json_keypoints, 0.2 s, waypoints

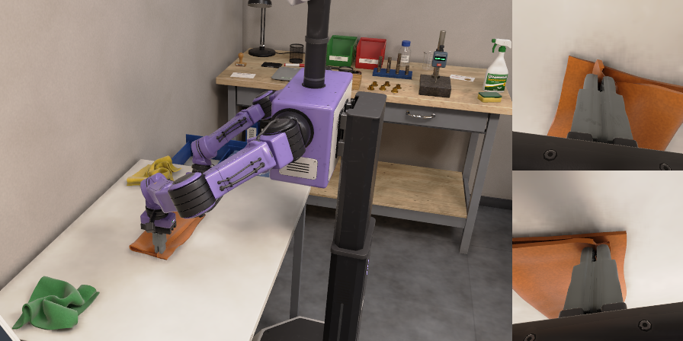R 423 24 171, -1 42 -91, -100 -4 -1, 2. L 438 268 169, 1 0 -100, 100 4 1, 3. Base. Camera -253 1504 1159, 27 -85 -46, -95 -31 2
{"right": {"points": [424.4, -26.2, 279.6, 434.1, 24.8, 170.8, 412.1, 23.8, 170.6]}, "left": {"points": [436.9, 268.0, 289.3, 449.6, 268.4, 169.4, 426.3, 267.5, 169.2]}, "base": [0.0, 0.0, 0.000]}

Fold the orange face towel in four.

{"right": {"points": [420.5, -25.9, 279.1, 436.4, 25.1, 170.2, 401.2, 23.5, 170.0]}, "left": {"points": [432.6, 269.0, 286.1, 449.9, 269.5, 166.1, 415.8, 268.1, 166.0]}}
